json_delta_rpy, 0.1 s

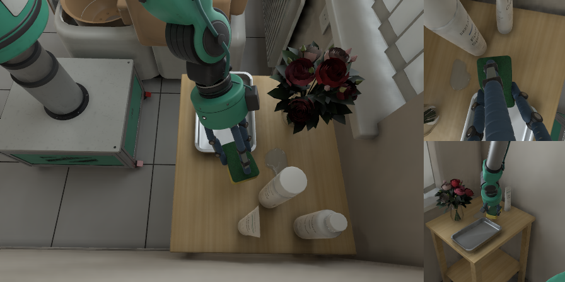R 718 -408 84, 31 -39 -87, -58 -80 16, 57. Camera 646 -593 655, 1 37 -93, 100 1 2

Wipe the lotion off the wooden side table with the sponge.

{"arm": {"grip": 0.44}}
